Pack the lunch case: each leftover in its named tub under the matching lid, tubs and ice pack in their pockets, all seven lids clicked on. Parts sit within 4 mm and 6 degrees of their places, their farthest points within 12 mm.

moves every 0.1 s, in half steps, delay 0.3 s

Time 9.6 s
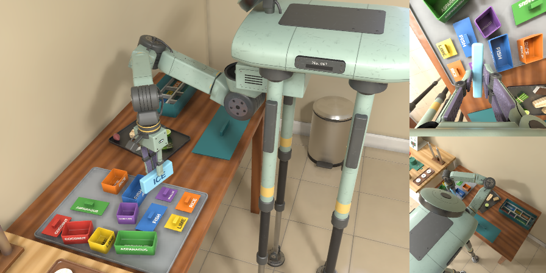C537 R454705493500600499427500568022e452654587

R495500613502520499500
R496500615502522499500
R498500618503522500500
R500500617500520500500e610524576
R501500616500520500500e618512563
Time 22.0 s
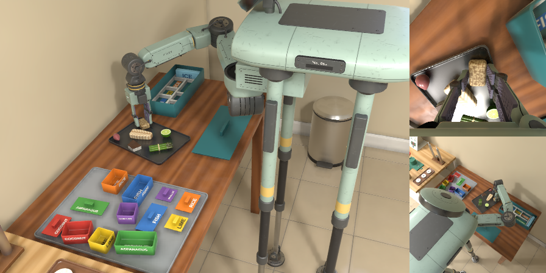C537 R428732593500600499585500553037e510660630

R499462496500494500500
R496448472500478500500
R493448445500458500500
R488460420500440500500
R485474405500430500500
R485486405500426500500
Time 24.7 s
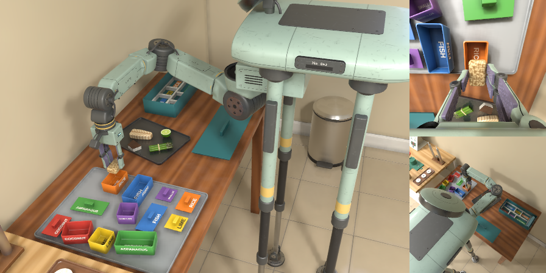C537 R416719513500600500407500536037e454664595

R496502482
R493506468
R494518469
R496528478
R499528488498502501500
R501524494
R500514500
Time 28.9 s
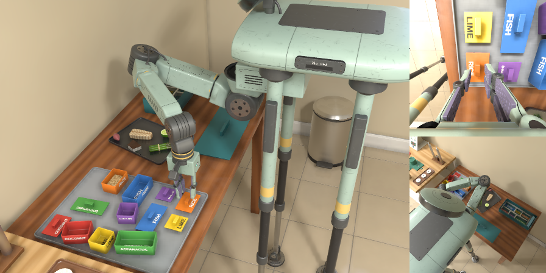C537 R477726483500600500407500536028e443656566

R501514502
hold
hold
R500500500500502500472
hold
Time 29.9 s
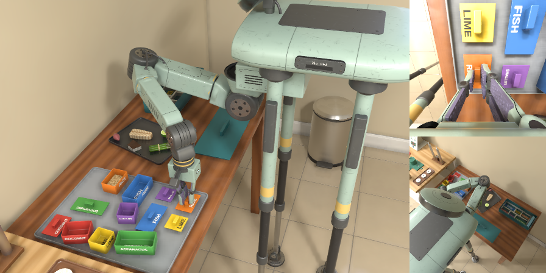C537 R477733483500600500407500537012e442658565

hold
R499480498
R492458503
R468446517e516488536
R441446531e521496560
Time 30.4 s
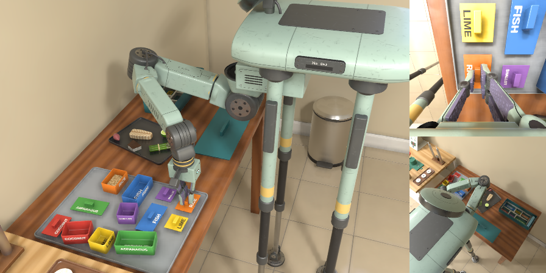C537 R477732483500600500407500537011e442658566

R418460541e524508573
R407474547e526512569
R398484552e526516566
R400492550501500502500e523516556
R397498553e523518548
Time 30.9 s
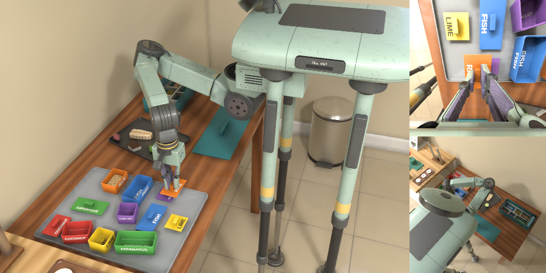C537 R461720491501600499407501537011e448658581

R397500553e519518541
R399500553
R406500548
R424502539
R448502525
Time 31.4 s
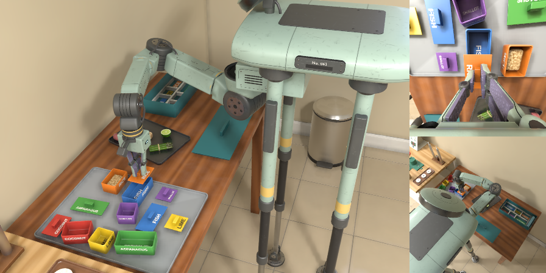C537 R434719505501600500407501537011e453663593

R474500513
hold
hold
R499500498
hold
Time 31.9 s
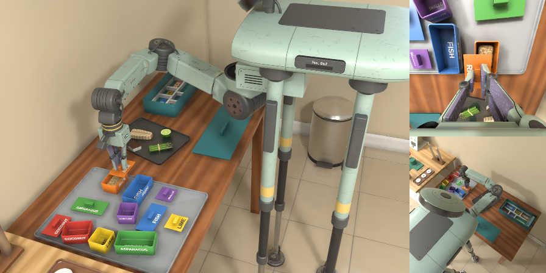C537 R422719511500600500407500537011e454664596

R500500500
hold
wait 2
R485502491
R471504482
R466514479
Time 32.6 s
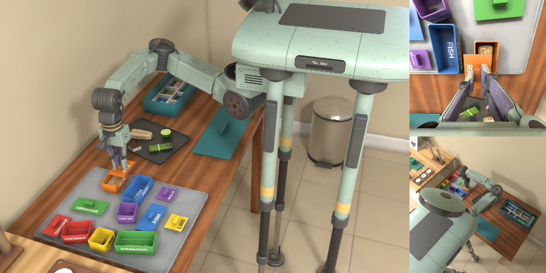C537 R422719511500600500407500537011e454664596

R469524483
R483526491
R495522497
R500520500
R501518502
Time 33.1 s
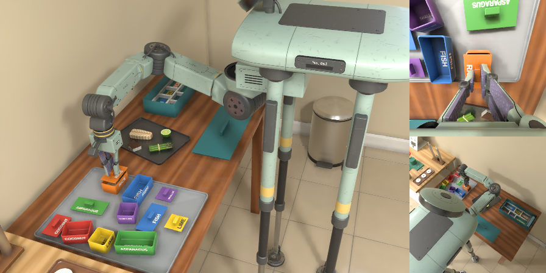C537 R415723507500600500407500537011e450666590

R500520500
R500526500
hold
hold
hold
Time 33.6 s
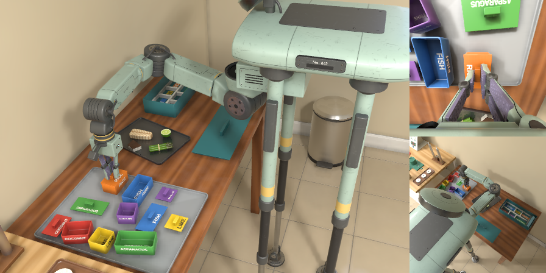C537 R415725507499600500407499537011e450667590

R501502502
R501480504
R504448518
R509420534
R514426560
R518444585
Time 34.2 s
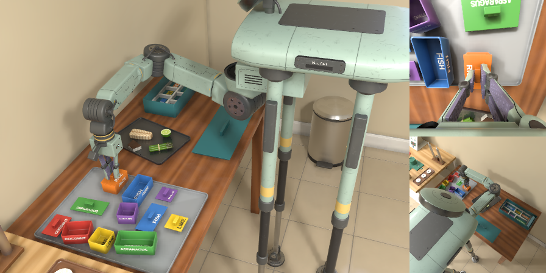C537 R415723508500600500407500537011e451665591

R521462598e559498568
R522472602502498499500
R523482607
R524488606e580490564
R524494606e588478558
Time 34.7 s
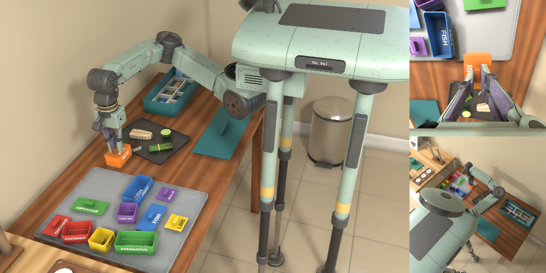C537 R420708527499600500407500537011e465661607

R524496608e590488554
R524498608
R523498607
R523498607e589488532
R524500606e588482525
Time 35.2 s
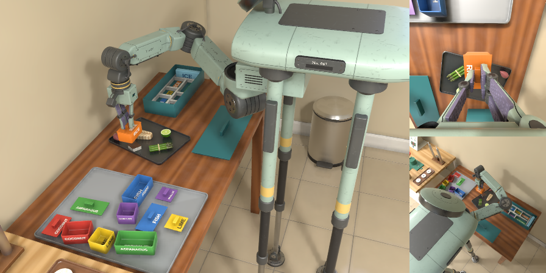C537 R426705555499600500407499536011e488660623

R524500608
R523500607
R523500607e570498511
R524500606e571478503
R524498606
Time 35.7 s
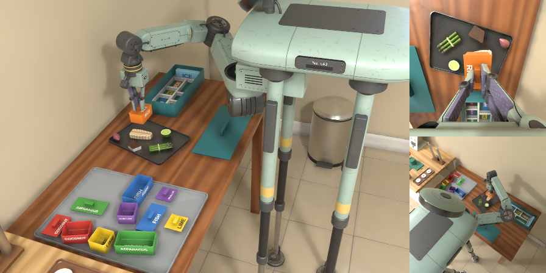C537 R432705584499600500407500536011e510661630

R521498605
R521500605
R524500608
R524500606
R523500604e528490496
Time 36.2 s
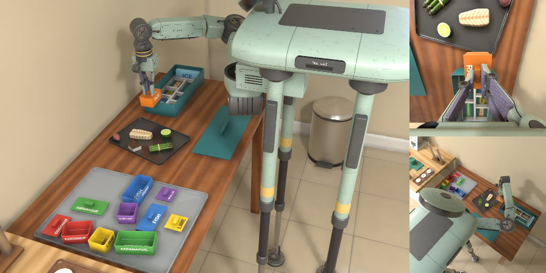C537 R438705612499600500407500536011e526660632

R521500605e522476493
R523498607e515486496
R524498608e507500499
R523500607
R522500602
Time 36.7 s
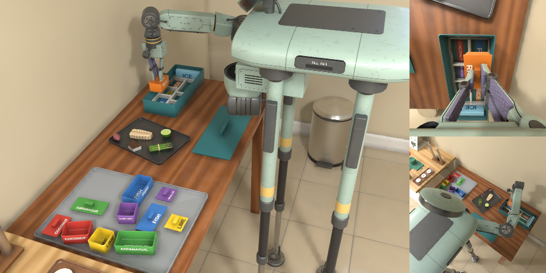C537 R444705640500600500407500536011e533659631

R521500598
R515506575
R509510547
R502508522502500499500
hold
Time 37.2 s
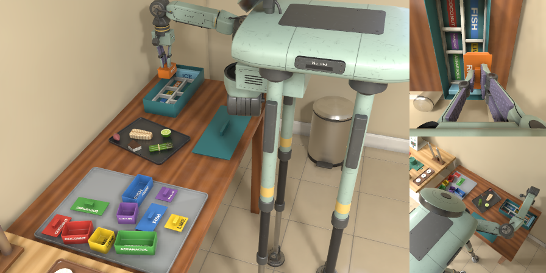C537 R451705667500600500407500536011e532661632

hold
hold
hold
hold
hold
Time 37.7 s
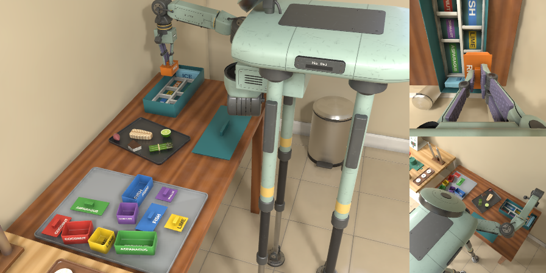C537 R451707672500600500407500536011e531662632

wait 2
R518502506
R533508513500502500500
R531530511498502501500
R516552505
R506570501
R501572502
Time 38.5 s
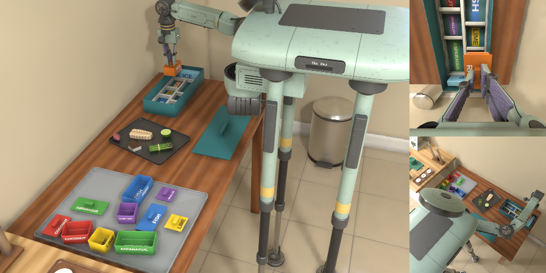C537 R456709673500600500407500537011e535663632

R500558500
R500536500
R502516499
hold
R500500500
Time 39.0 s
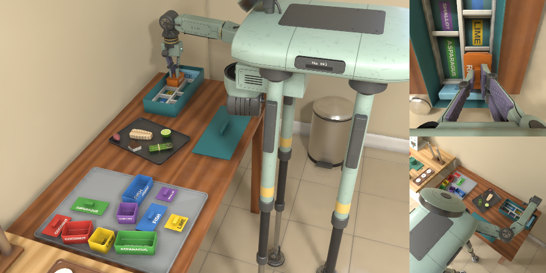C537 R457725674500600500407500537011e537671633

hold
R500500500500500500514
hold
hold
hold
hold
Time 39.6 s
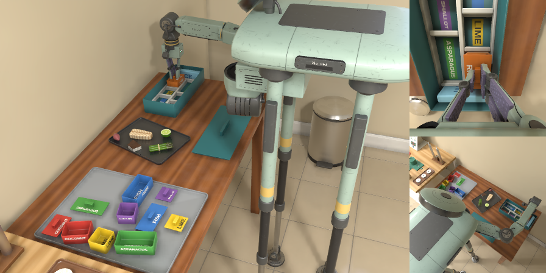C537 R457725673500600500407500537014e538671633

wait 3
R500482500
R499462498500500500525
R498454484
R499460463500502500500
R498474433500504500500
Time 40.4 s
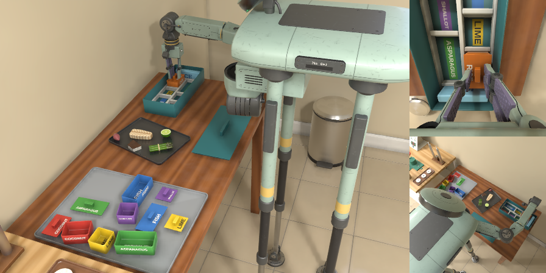C537 R457723674500600500407500537025e537669633

R497488408
R496496391500504500500
R496500391
R497502388497504500500
R497502388497504500500
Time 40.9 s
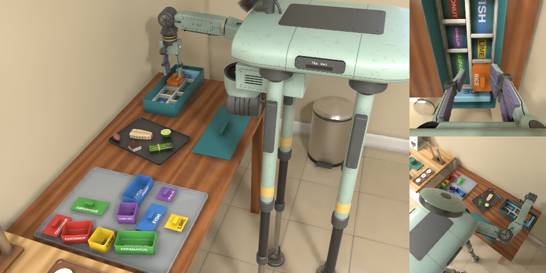C537 R456716658499600501408499539050e543665631

R496500391499504498500
R497500388499504498500
R495500387497504500500
R495500387497504500500
R495500390498504501500
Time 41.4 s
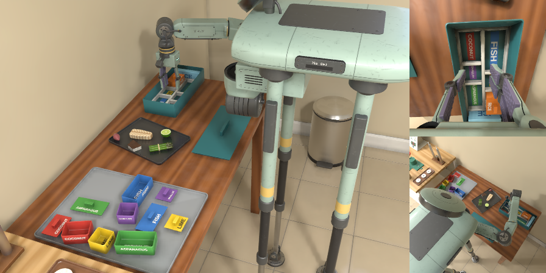C537 R455716629500600501409500542050e545662630

R496500391498504501500
R496504391
R495508390497504500500
R494518395
R496530404499504498500
